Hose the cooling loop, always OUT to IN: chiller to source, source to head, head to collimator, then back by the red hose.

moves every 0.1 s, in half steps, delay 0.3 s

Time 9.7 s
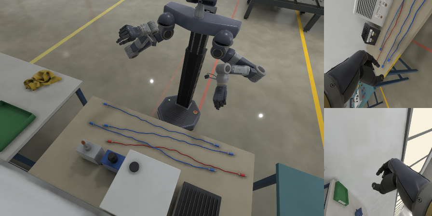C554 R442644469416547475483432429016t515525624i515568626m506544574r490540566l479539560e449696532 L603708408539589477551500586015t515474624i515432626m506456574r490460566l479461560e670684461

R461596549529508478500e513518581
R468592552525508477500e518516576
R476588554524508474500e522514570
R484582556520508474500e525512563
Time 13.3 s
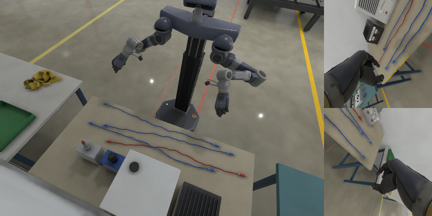C554 R426708477460589521454500411016t515525624i515568626m506544574r490540566l479539560e457707548 L603708389540589479546500589015t515474624i515432626m506456574r490460566l479461560e666684444

B541508516
B532506512
B520504508
B508501504
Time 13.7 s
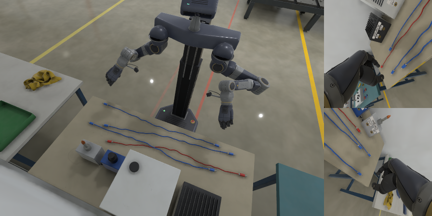C554 R422708446459589519460500409016t515525624i515568626m506544574r490540566l479539560e450707521 L605708369542589482540500592015t515474624i515432626m506456574r490460566l479461560e665684429

hold
hold
hold
hold
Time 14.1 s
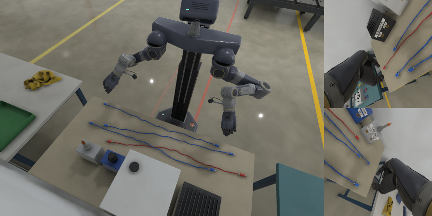C554 R422708437458589518461500408016t515525624i515568626m506544574r490540566l479539560e448707515 L606708363542589483538500592015t515474624i515432626m506456574r490460566l479461560e665684426

hold
hold
hold
hold
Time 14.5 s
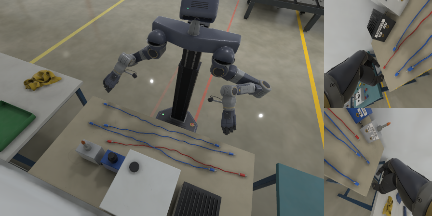C554 R422708437458589518461500408016t515525624i515568626m506544574r490540566l479539560e448707514 L606708363542589483538500592015t515474624i515432626m506456574r490460566l479461560e664684425

hold
hold
R500506500e500506500 L500506500e500506498
R502516502e500518500 L500518502e500518500
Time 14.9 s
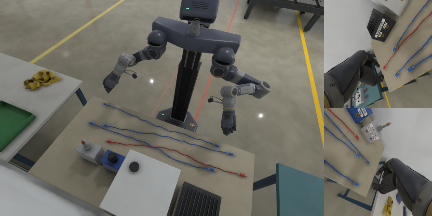C554 R422708437458589518461500408016t515525624i515568626m506544574r490540566l479539560e448707514 L606708363542589483538500592015t515474624i515432626m506456574r490460566l479461560e664684425

R502528502e500530500 L502530502e500530500
R502540502e502540500 L502540502e500540502
R500550502e508548502 L502548502e499546504
R500548502e508548502 L502548502e499546504
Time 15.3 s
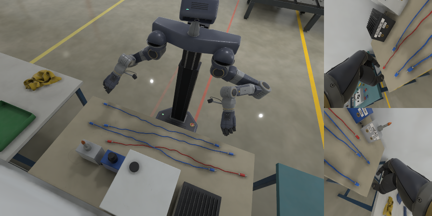C554 R422711437458589518461500408016t515525624i515568626m506544574r490540566l479539560e448711514 L606711363542589483538500592015t515474624i515432626m506456574r490460566l479461560e664688425

R500542502e502542500 L500542502e500542500
R502538502e500540500 L500538502e500540498
R502538502e500538500 L502538502e500540500
R500536502e498536500 L502536502e500538498
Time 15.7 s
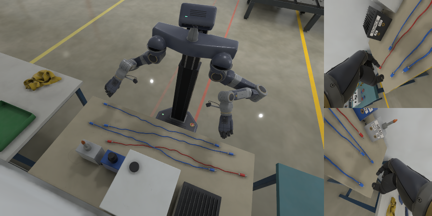C554 R422721437458589518461500408016t515525624i515568626m506544574r490540566l479539560e450721515 L606722363542589483538500592015t515474624i515432626m506456574r490460566l479461560e664698426

R500536502e498538500 L500536502e500538498
R502538502e498538500 L500536502e500538498
R502540502e498540500 L502540502e500540500
R500540502e498542500 L502542502e500542500
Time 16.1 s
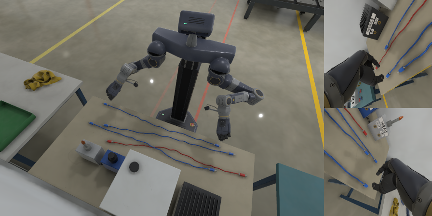C554 R422730437458589518461500408016t515525624i515568626m506544574r490540566l479539560e449730515 L606730363542589483538500592015t515474624i515432626m506456574r490460566l479461560e664706426

R500540502e500542498 L500542502e500542500
R502540502e500540500 L500538500e498540498
R502532500e492534498 L502530500e499536494
R500518500e487522495 L502518502e501526494
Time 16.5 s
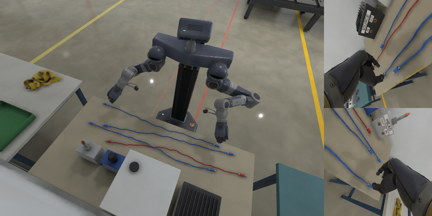C554 R422739437458589518461500408016t515525624i515568626m506544574r490540566l479539560e449739515 L606739363542589483538500592015t515474624i515432626m506456574r490460566l479461560e664716426

R500506502
hold
hold
hold
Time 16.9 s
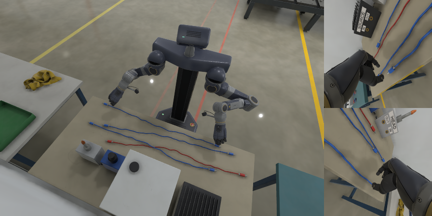C554 R422745437458589518461500408016t515525624i515568626m506544574r490540566l479539560e448744514 L606745363542589483538500592015t515474624i515432626m506456574r490460566l479461560e664721425

hold
Re504508493
Re513528476
Re525544460
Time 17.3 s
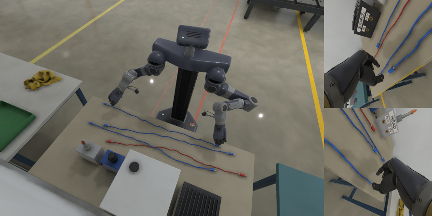C554 R422745437458589518461500408016t515525624i515568626m506544574r490540566l479539560e448744514 L606745363542589483538500592015t515474624i515432626m506456574r490460566l479461560e664721425

Re529546453
Re529542453
Re529538453
Re522526464
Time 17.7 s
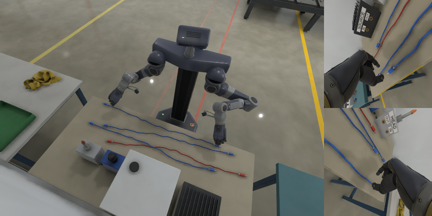C554 R422745437458589517461500408016t515525624i515568626m506544574r490540566l479539560e453752507 L606745363542589483538500592015t515474624i515432626m506456574r490460566l479461560e664721425

hold
hold
R497498503 L500500502
R479500510 L497500503
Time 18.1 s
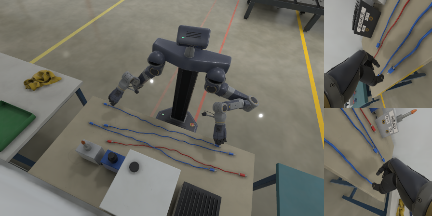C554 R422745437458589518461500408016t515525624i515568626m506544574r490540566l479539560e457758500 L606745363542589483538500592015t515474624i515432626m506456574r490460566l479461560e664721425

R459502518 L493502505
R446502523500498500500 L490502506500498500500
R441502526 L490502506
R450502522 L493502505
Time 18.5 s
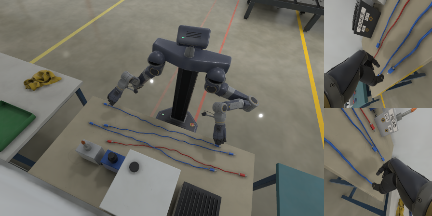C554 R417745439458589518461500408016t515525624i515568626m506544574r490540566l479539560e457758501 L605745364542589483538500592015t515474624i515432626m506456574r490460566l479461560e664721424

R464502517 L495504505
R477502511 L497504503500498500500
R488504508 L498504502
R495502505500498502500
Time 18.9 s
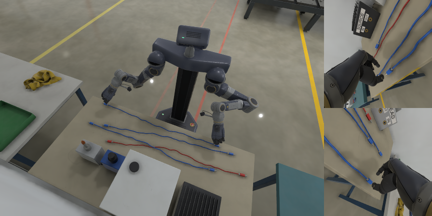C554 R406746443458589517462500407016t515525624i515568626m506544574r490540566l479539560e457757504 L603746364542589483537500593015t515474624i515432626m506456574r490460566l479461560e663722422

hold
L502498502
hold
hold
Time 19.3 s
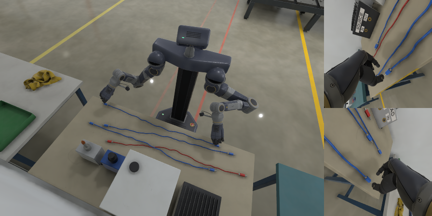C554 R405746444457589517463500407016t515525624i515568626m506544574r490540566l479539560e458757505 L603747365542589483537500593015t515474624i515432626m506456574r490460566l479461560e663722422

hold
L502500500
hold
L502500500
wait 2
R500506502501500504500 L502506500497500495500
R498512502504500511500 L502512500494500489500
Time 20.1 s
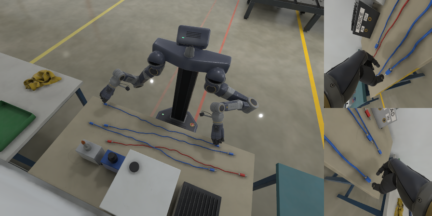C554 R405746444457589517463500407016t515525624i515568626m506544574r490540566l479539560e458757505 L603747364542589483537500593015t515474624i515432626m506456574r490460566l479461560e663722422

R496518501506500518500 L502518500494500482500
R496524499509500523500 L504522501492500478500
R496528499509500524500 L504528501491502476500
R498532502509500524500e579540476 L504532501489502475500
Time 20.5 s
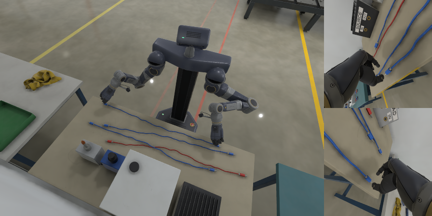C554 R404749445451585520463500407016t515525624i515568626m506544574r490540566l479539560e462760504 L604749364549585481537500593015t515474624i515432626m506456574r490460566l479461560e662722420

R498530502508500522500e585538465 L502532500490500479500
R498528502506500518500e579530468 L502528500494500482500
R500524502505500513500e565520473 L500524502495500487500
R500520502504500509500e552514476 L499520504496500491500
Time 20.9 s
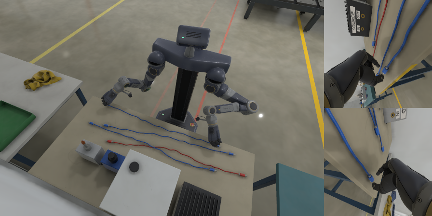C554 R402755444437573525463500407016t515525624i515568626m506544574r490540566l479539560e477768500 L605755363563573474537500593015t515474624i515432626m506456574r490460566l479461560e660721415

R500516502503500507500e539510480 L500516502
R502512500501500504500e528506486 L502510502498500498500
Re514504493
Rt501500500 L500504502i500499500
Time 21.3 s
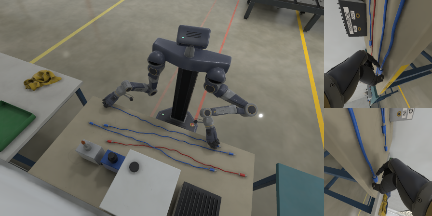C554 R402760445432567528463500407016t515525624i515568626m506544574r490540566l479539560e489771494 L605760363568568472537500593015t515474624i515432626m506456574r490460566l479461560e658722412

R500502502
Lt501501501
Rt501505500i500495500 Lt501496500i500504500
L502502502t501495500i500505500
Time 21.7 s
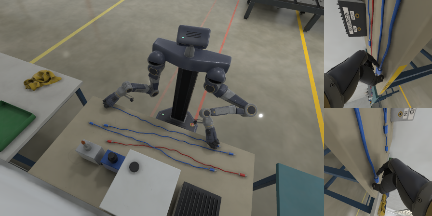C554 R402760445431566528463499407016t514525624i515568625m506544574r490540566l479539560e491771493 L605760363569567472537501593015t514475624i515432625m506456574r490460566l479461560e658722411

R500500502t501505500i501494500 Lt502494500
Rt501505500i501493500e501500494 Lt501495500i501507500
Rt501504500i501493500 L503502505t501496500i501507500
Rt501504500i501493500 Lt501495500i501508500
Rt501501500i501495499 Lt501496500i501509499
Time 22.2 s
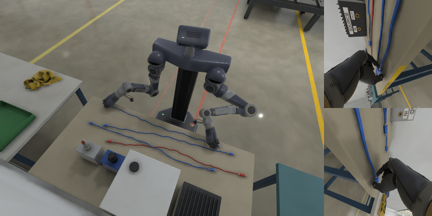C554 R402760445431567528463500407009t514530624i515564626m506544574r490540566l479539560e491771493 L605760363569567472537501593010t514470624i515434626m506456574r490460566l479461560e658722411

Rt501511496i502486495m500500499r500500498l500500499 Lt501500500i501509499
Rt502522491i504475489m500500497r500500497l501500497 Lt502490497i503516495m500500499r500500499l500500499
Rt504530487i506470486 Lt503479492i505526490m500500497r500500497l500500497
Rm500500497r500500497 Lt504470487i507532484
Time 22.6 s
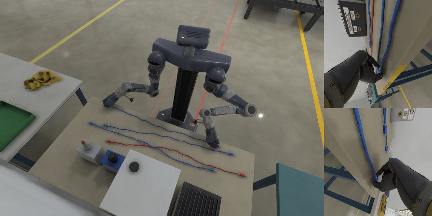C554 R402760445431567528463499407006t515532625i515562627m506544574r490540566l479539560e491771493 L605760363569567471537501593005t514467625i515437627m506456574r490460566l479461560e658722412

R502508500t506526489m500500497r500500497l501500497 L495504503i506530485m500500497r500500497
R500488502t507517493m500500497 L490504506t503470487i506531485m500500497r500500497l501499497
R506470499500498500500t507511496i502490495m500500497r500500497 L481498510i506530486m500500497
R514454493500494500500t507503500i501497499m500500497r500500497l500500498 L473492513m500500497r500500497e476510470
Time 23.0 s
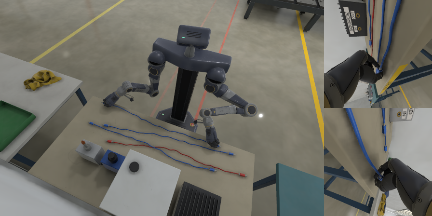C554 R402760445431567528462499407000t510544620i518547622m506544571r490540563l479539557e491771493 L606760363569567471537501593002t515466624i516441626m506456572r490460563l479461557e658722411

R527442479500490498500t507504500m500500497l500500498 L471484512m500500497r500500497l500500498e471510465
R544438467501484496500t506507498i500493497m500500497r500501497l500500498 L471476512t502476491i504523491m500500497l500500498e467508462
R561444456501478496500t504497503i497506503m500500508r500500507l500500506 L473470511t501484495i503514495m500500497r500499497l500500498e469508465
R570452450501474496500t504499503i498504503 L480468508m500500497l500499498
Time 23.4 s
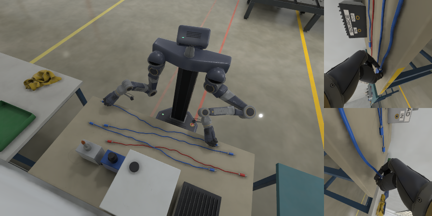C554 R404752443430567526465500406000t511543621i519548623m506544567r490540559l479539554e481769495 L601759365569567472537501593003t515467624i516442626m506456568r490460560l479460554e653725406

R575460445501472496500i498502502m500500508 L489468506m500500497e483490474
R580468442499470496500t502503501i500497500e441472479 L495468503i501515495m500499498r499499499e492434459
R581476440499470496500t502506500i501495499 L498468500e498424461
R581480440501470496500i501495499 L500470498500502500500t502482494i502516494r499499499l500499499
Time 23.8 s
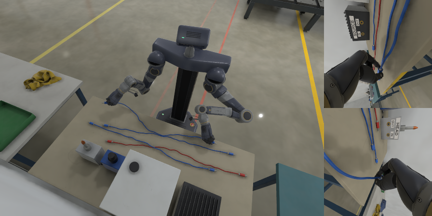C554 R417741432428568514482501402000t513540624i517553626m506544573r490540565l479539558e466764493 L596753367569567472537500593004t515467625i517441626m506456565r490459557l479460552e648725399

R581484440501470496500i501496499 L501474496502506500500t502484495i502515495r500498499
R581486440501470496500t501515494i502485495m500500498r500501499l500500499 L501476494504510501500
R581488440501468494500t502520492i503480492m500500497r500500497l500500497 L500478490503512503500
R581490438499468494500t502516493i503483493m500500497l501500497 L499478487503514503500
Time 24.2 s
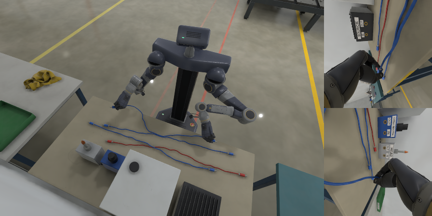C554 R435736417429570498505502400000t515540626i517553626m506544574r490540566l479539559e455758485 L595746366568567471539500592004t515467625i517441626m506455563r490458556l478459551e648714395

R581492438499470496500t501517493i503484493m500500497r500500497e483476445 L501478484503516503500
R581492438501470496500t501519492i502482492m500500497r500500497l501501498 L502480482503520503500
R579490437498470498500t502521491i503481491m500500497r500500497l500500498 L501482478505526505500
R577492437498470498500t502524490i503478490m500500497r500500497l500500498 L500482473507530506500
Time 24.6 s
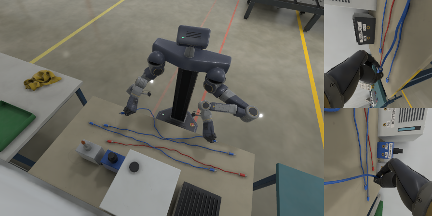C554 R453734403434573482529502404000t516542625i518550625m506544571r490540563l479539557e450753472 L595741363564569467548498588004t516467625i517440626m506455563r490457556l478458551e653711399

R572494440498470498500t503526488i504475487m500500497r500500497l500500498 L500480469507532506500t501483494i501517494
R566494443498472498500t503529486i505472485m500500497l500501498 L499482467507534506500t501480492i502520492e531490554
R558496449498476498500t504531485i506470484m500500497r500501498l500501498 L499484465507534506500t502477491i503523491
R553496454498478498500m500500497l500501498 L501486465509536508500t502475489i505525489
